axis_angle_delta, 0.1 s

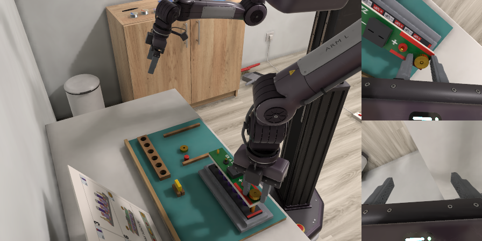R 498 -180 153, 37 0 -93, 0 100 0, 110. L 275 456 112, 0 -1 -100, -77 64 0, 33. Base. Camera 487 922 717, -7 -79 -61, -99 11 -3

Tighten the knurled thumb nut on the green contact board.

right position: 0.0 0.0 0.0
left position: 0.0 0.0 0.1; rotation: 0.10 0.05 -0.99 0.1; gripper: 0.0
base: 0.0 0.0 0.0
